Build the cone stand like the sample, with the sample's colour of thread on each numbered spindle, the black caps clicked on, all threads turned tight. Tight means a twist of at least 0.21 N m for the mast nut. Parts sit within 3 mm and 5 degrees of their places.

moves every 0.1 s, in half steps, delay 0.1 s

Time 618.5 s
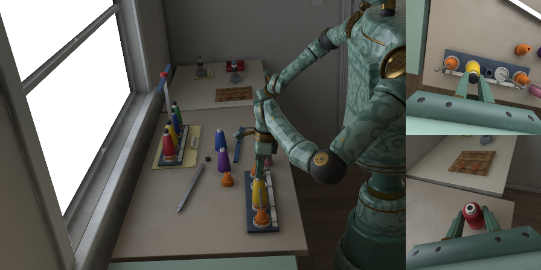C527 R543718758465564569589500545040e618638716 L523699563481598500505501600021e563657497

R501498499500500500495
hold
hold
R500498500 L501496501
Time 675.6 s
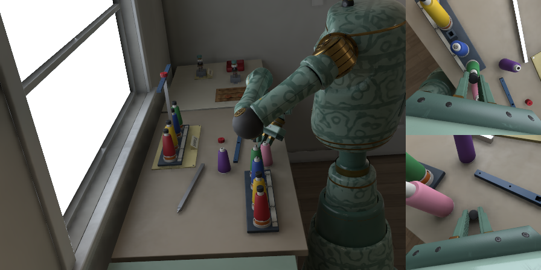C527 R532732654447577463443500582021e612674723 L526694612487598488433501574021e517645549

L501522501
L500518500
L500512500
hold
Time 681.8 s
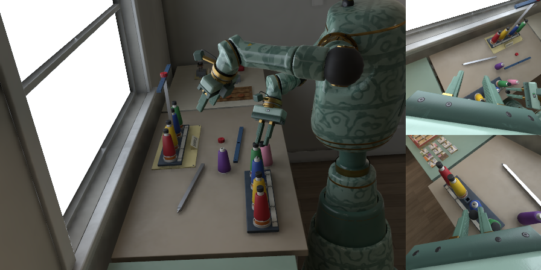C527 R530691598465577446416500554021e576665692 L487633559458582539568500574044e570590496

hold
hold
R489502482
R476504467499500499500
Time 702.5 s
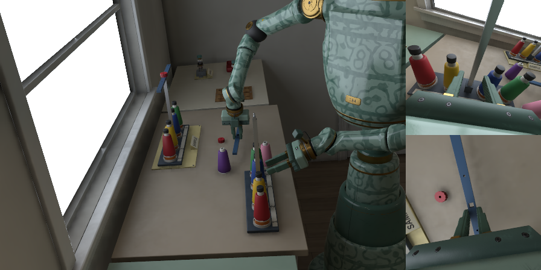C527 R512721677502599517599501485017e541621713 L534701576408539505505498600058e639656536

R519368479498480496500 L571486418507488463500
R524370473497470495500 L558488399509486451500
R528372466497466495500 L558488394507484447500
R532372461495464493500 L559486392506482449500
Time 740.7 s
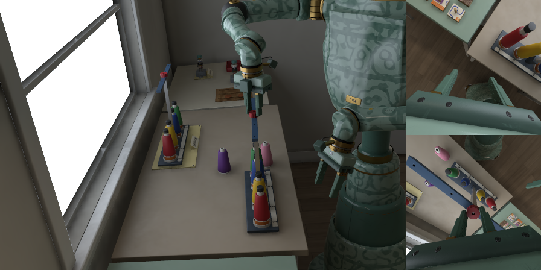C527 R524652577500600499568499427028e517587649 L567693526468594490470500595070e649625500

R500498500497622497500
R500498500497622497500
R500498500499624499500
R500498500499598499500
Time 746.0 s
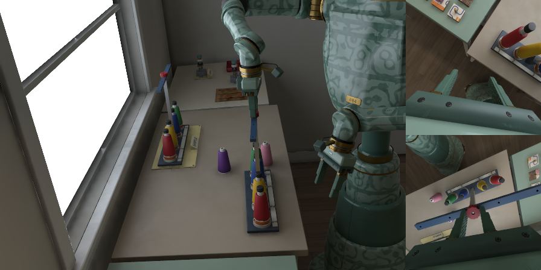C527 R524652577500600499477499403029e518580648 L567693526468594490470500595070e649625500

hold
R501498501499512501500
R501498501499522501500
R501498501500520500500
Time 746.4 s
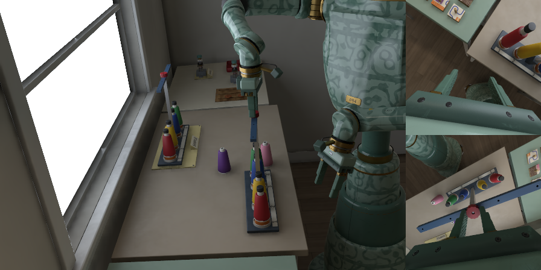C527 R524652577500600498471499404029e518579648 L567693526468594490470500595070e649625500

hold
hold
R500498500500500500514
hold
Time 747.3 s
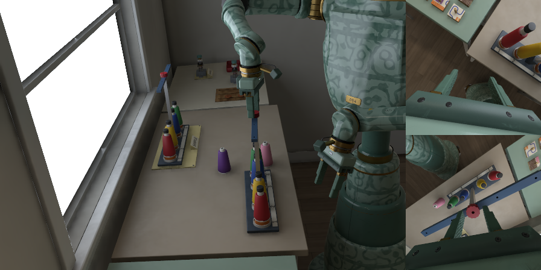C527 R524652577500600499464499407043e518578647 L567693526468594490470500595070e649625500

R501500501500430500500
R500498500499434501500
R500498500499456501500
R501500501501484501475
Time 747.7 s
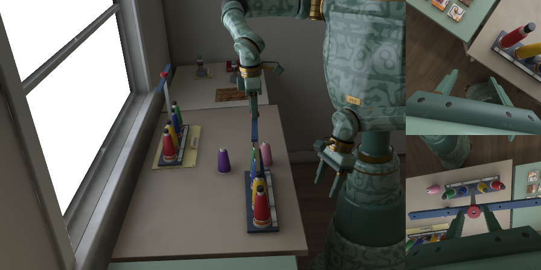C527 R524652577500600498507498400043e518582649 L567693526468594490470500595070e649625500

hold
R500500500500500500500
hold
R500500500500502500500
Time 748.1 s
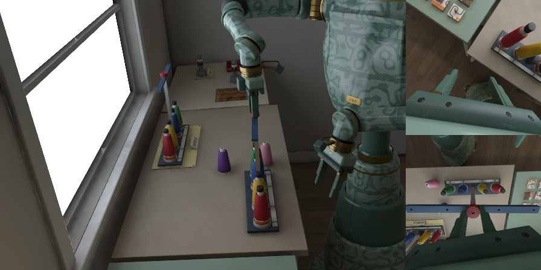C527 R524652577500600498515498401029e518582649 L567693526468594490470500595070e649625500

R501500501500512500500
R501500501500522500500
R501500501500518500500
hold
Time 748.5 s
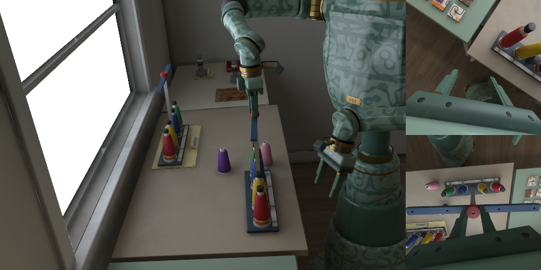C527 R524652577500600498507498400029e518582648 L567693526468594490470500595070e649625500

hold
R500500500500512500500
R500500500500522500500
R500500500500518500500
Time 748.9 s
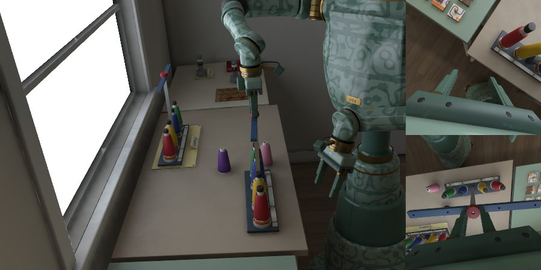C527 R524652577500600498502498400028e518581648 L567693526468594490470500595070e649625500

hold
R500500503499504499500
hold
hold
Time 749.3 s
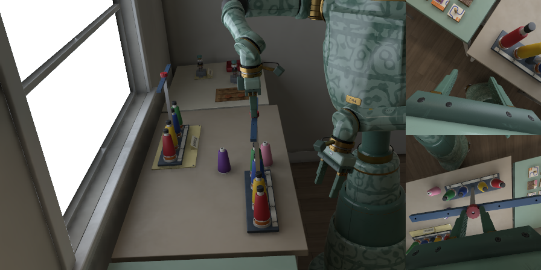C527 R524652577500600498495498400028e518581648 L567693526468594490470500595070e649625500

R500500500500496500500
R500500500500490500515
R500500500500490500500
hold
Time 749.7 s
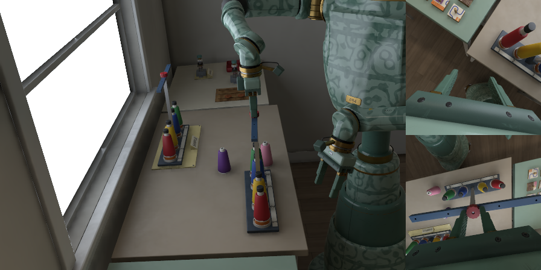C527 R524652577501600498498498400042e518581648 L567693526468594490470500595070e649625500

R501498501
R501494501
R503472505500498500500
R509450514500492500537
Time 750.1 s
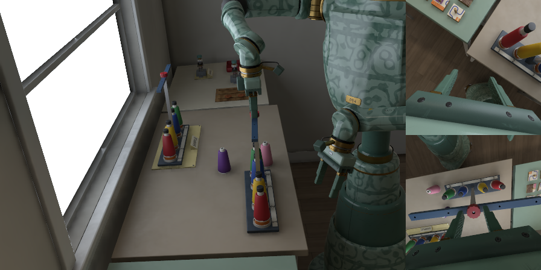C527 R524651577501600498500498400043e518581648 L567693526468594490470500595070e649625500

R528440538499468501500
R546442566499442501500e495482563
R555444579500430500500
R552450577501434501500
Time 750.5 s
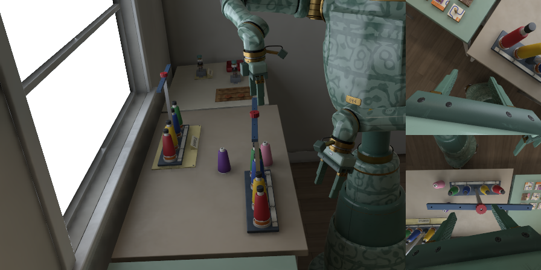C527 R529640584500600497522497403080e517576657 L567694525468594490470500595070e649625500

R543460560501446501500
R529474540503464500500
R517486520501480499500
hold
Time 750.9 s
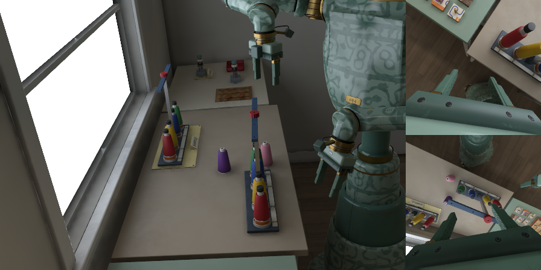C527 R538632597499600497557498418080e518573667 L567693526468594490470500595070e649625500

hold
hold
hold
hold
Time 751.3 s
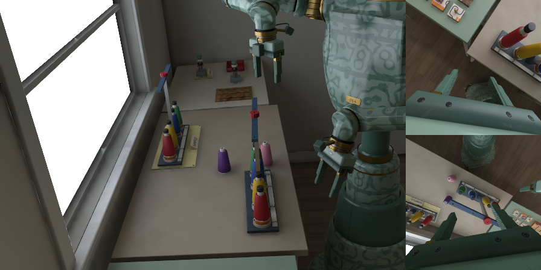C527 R538631598500600497560498420080e518573668 L567693526468594490470500595070e649625500

hold
hold
hold
hold
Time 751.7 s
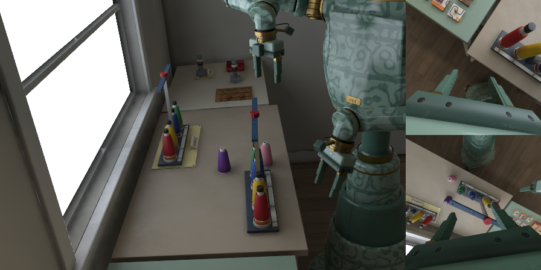C527 R538632598500600497560498420080e518573668 L567693526468594490470500595070e649625500

hold
hold
hold
hold
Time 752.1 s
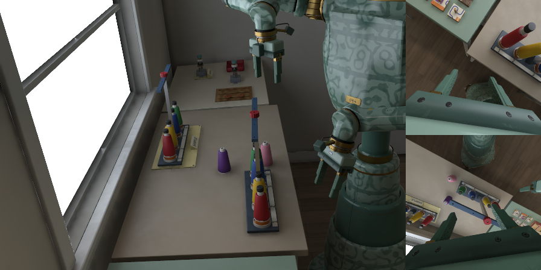C527 R538632598500600497560498420080e518573668 L567693526468594490470500595070e649625500

done
